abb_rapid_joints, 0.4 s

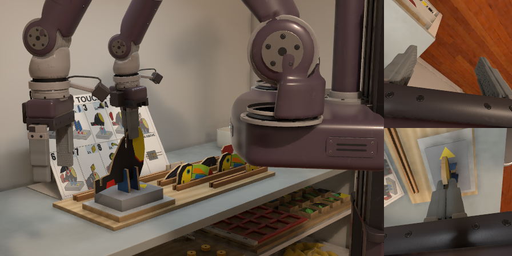R joints 12 26 32 92 -8 33 -60, 433 -284 985, -5 -7 -100, -82 57 0, 5. L joints -2 26 22 98 0 34 2, 451 175 1017, 0 0 -100, 0 100 0, 94. Torso joints 801. Base. Camera 73 1065 1267, 15 -97 -19, -99 -15 0
T_ROB_R: MoveAbsJ [11.7,25.6,31.9,91.7,-8.3,32.8,-59.8], vmax, fine, tool0;
T_ROB_R: g_MoveTo 5.2;
T_ROB_L: MoveAbsJ [-2.2,26.3,21.6,98.3,-0.3,33.8,2.4], vmax, fine, tool0;
T_ROB_L: g_MoveTo 94.0;
Set_torso [800.9];
Set_base [0.0,0.0,0.0];

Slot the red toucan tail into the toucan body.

T_ROB_R: MoveAbsJ [11.7,25.6,32.0,91.9,-8.5,32.4,-59.6], vmax, fine, tool0;
T_ROB_R: g_MoveTo 24.2;
T_ROB_L: MoveAbsJ [-2.2,26.1,21.6,98.5,-0.3,33.7,2.4], vmax, fine, tool0;
Set_base [0.1,0.1,0.0];
